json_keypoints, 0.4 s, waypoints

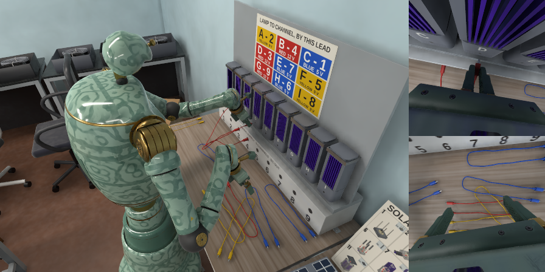R 360 -273 152, 37 1 -93, 0 -100 -1, 110. L 614 0 179, 50 -9 -86, -17 -98 0, 11. Base. Camera -108 -829 981, 38 68 -63, 85 -53 -6
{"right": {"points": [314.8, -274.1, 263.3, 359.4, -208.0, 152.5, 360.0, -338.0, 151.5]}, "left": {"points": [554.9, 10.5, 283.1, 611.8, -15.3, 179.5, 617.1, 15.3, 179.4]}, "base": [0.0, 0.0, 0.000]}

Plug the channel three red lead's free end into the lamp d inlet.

{"right": {"points": [314.8, -273.9, 263.4, 359.3, -207.9, 152.6, 360.0, -337.9, 151.6]}, "left": {"points": [564.4, 9.6, 283.8, 621.6, -13.4, 180.1, 626.1, 11.6, 180.1]}}
